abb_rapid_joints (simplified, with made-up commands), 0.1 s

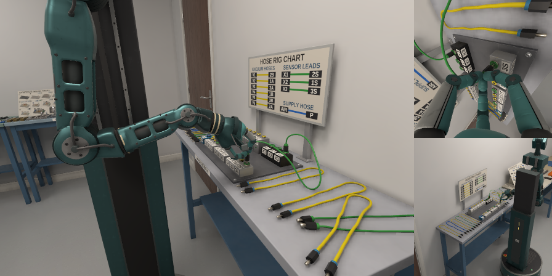R joints -92 -18 121 -20 -33 -122, 46 387 975, -29 62 -73, -58 -72 -39, 2, tips 0 -9 152, 8 5 149, -8 5 152. Torso joints 790. Base. Camera 630 72 1230, -91 29 -30, 32 95 -6
MoveAbsJ [-92.5,-17.7,121.0,-20.4,-33.1,-122.5], v10, fine, tool0;
g_MoveTo 1.7;
Set_thumb [0.0,-8.8,151.7];
Set_index [8.0,4.6,149.5];
Set_middle [-8.2,4.7,151.6];
Set_torso [789.9];
Set_base [0.0,0.0,0.0];

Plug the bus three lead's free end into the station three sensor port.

MoveAbsJ [-92.4,-17.7,120.0,-21.0,-32.2,-121.9], v40, fine, tool0;
g_MoveTo 0.0;
Set_thumb [0.0,-4.6,149.7];
Set_index [7.4,3.9,148.3];
Set_middle [-2.4,1.9,148.3];
